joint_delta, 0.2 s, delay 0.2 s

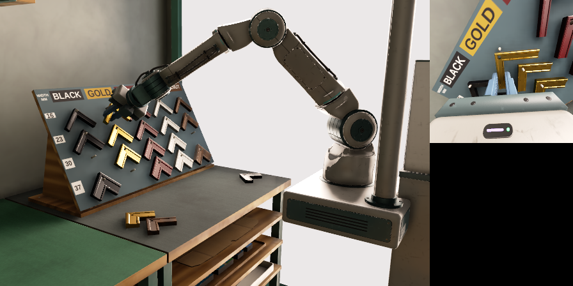R joints -44 38 -16 87 -88 20 -23, 737 318 268, 88 3 -47, -31 -72 -63, 15. Torso joints 510. Camera -277 1203 449, 55 -81 -20, -82 -57 1

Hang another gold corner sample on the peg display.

R505498500500502496494485
